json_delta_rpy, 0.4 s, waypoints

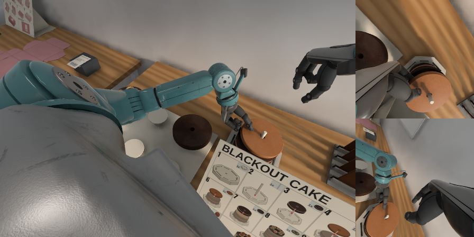R 501 119 1197, 0 0 -100, 58 82 0, 16, tips 15 25 125, 15 69 125, 7 43 75. L 482 178 988, 32 -85 -42, 15 -39 91, 3, tips 15 -39 123, 15 -69 126, 7 -45 63. Base. Head 52 52. Camera 78 59 1485, 38 48 -79, 79 -62 0

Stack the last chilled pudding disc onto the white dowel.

{"right": {"position": {"x": -0.3, "y": 0.0, "z": -0.2}, "thumb": {"thumb_x": 0.2, "thumb_y": 0.6, "thumb_z": 0.0}, "index": {"index_x": 0.0, "index_y": 0.2, "index_z": -0.5}, "middle": {"middle_x": 0.0, "middle_y": 0.0, "middle_z": 0.1}}, "left": {"position": {"x": -1.9, "y": 5.4, "z": -0.3}, "rotation": {"roll": 1.4, "pitch": 0.7, "yaw": 0.0}, "grip": 0.20, "thumb": {"thumb_x": -0.1, "thumb_y": 14.1, "thumb_z": 1.1}, "index": {"index_x": 0.0, "index_y": -5.5, "index_z": -1.0}, "middle": {"middle_x": 0.0, "middle_y": 1.7, "middle_z": 8.5}}}
